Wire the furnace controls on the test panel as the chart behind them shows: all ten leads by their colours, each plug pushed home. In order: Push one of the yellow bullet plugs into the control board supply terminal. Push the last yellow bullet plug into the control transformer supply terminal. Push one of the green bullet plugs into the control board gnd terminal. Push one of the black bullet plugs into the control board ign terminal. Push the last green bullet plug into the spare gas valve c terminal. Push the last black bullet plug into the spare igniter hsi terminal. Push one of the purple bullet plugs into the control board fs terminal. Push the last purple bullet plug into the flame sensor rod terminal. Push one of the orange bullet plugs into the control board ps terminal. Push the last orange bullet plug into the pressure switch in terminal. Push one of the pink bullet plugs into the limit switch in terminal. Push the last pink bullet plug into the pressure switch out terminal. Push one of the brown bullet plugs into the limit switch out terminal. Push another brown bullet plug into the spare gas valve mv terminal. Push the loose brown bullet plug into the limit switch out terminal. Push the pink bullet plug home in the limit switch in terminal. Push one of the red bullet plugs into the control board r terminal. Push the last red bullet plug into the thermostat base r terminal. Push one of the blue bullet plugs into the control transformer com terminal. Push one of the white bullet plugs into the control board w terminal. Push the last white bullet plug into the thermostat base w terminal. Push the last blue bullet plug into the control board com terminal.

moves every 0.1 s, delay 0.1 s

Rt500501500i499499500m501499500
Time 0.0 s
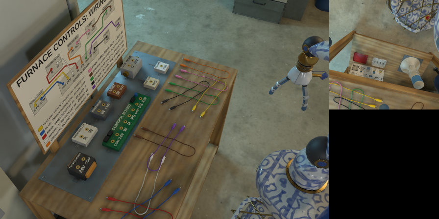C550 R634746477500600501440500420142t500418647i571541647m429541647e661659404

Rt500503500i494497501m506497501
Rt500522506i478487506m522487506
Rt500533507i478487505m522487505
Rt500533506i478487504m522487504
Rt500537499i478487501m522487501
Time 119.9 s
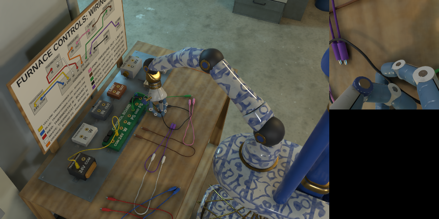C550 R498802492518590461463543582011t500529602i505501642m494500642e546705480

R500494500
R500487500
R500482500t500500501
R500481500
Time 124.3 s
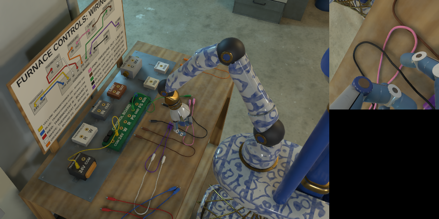C550 R529793466541590486415543529047t500529601i529517647m472516646e558678462

hold
hold
hold
hold
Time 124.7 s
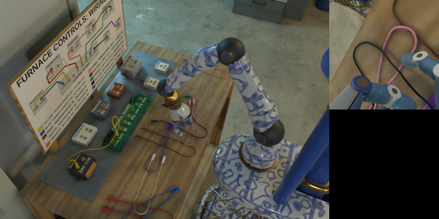C550 R529793466541590486415543529049t500529602i529517647m471517647e558678462

hold
hold
hold
hold
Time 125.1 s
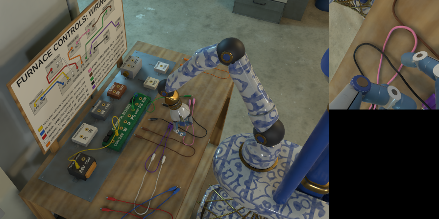C550 R529793466541590486415543529049t500529602i529517647m471517647e558678462

hold
R498493501
R497484503
R496475504
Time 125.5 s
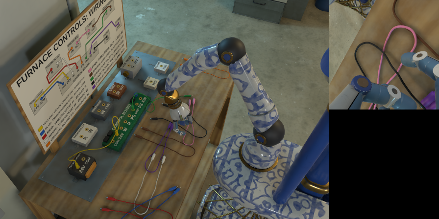C550 R529791466541590486415543529049t500529602i529517647m471517647e558678462

R495469504
R496464503
R497462503
R498465502
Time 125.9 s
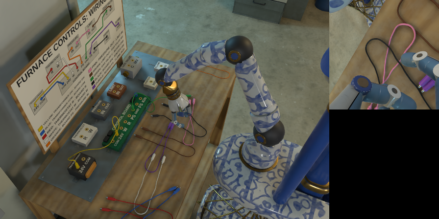C550 R527778468541590486414543529049t500529603i529517647m471517647e563673458

R499471501
R499479500
R500485501
R500492501
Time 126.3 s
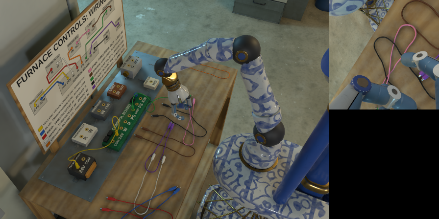C550 R526766468541590486414543529049t500529602i529517647m471517647e567669454

hold
hold
hold
hold
R499503499500503501500e502501505
